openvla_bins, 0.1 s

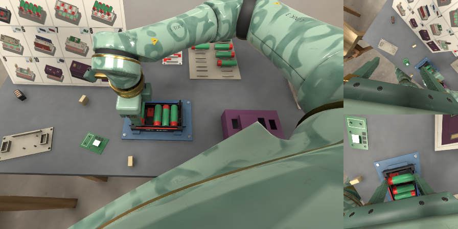R -92 -13 473, 0 40 91, 1 -91 40, 69. L -360 -132 243, 0 47 88, 88 -43 23, 110. Base. Head -29 62. Camera 471, 0 -47 -88

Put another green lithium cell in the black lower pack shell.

128 129 128 126 128 128 137 128 128 128 128 128 128 255 128 128 128 128 128
